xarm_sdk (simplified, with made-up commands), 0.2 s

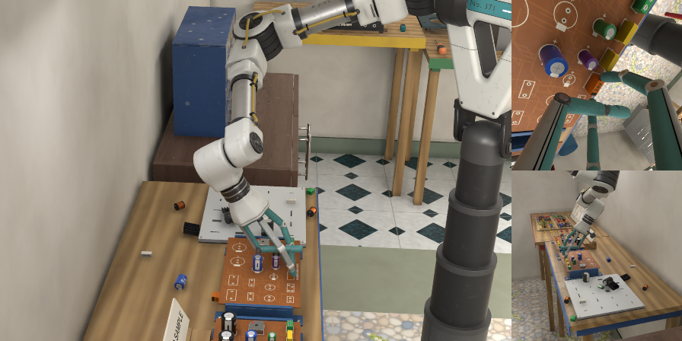R 437 -177 53, -37 40 -84, -59 60 55, 47, tips 0 44 168, 19 2 202, -26 6 202. Base. Camera 1498 844 1033, -61 -65 -45, -74 67 2
arm.set_servo_cartesian([437.1, -177.0, 53.1, 146.7, 0.9, -136.0])
arm.set_gripper_position(228)
arm.move_thumb(0.0, 43.6, 168.5)
arm.move_index(19.2, 2.2, 201.6)
arm.move_middle(-26.1, 6.3, 202.3)
base.move(0.0, 0.0, 0.0)

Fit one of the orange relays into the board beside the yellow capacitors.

arm.set_servo_cartesian([421.1, -192.7, 73.8, 149.3, -4.6, -140.6])
arm.set_gripper_position(233)
arm.move_thumb(0.0, 43.9, 167.1)
arm.move_index(19.5, 3.8, 201.8)
arm.move_middle(-26.4, 7.4, 202.3)
base.move(0.1, 0.0, 0.0)
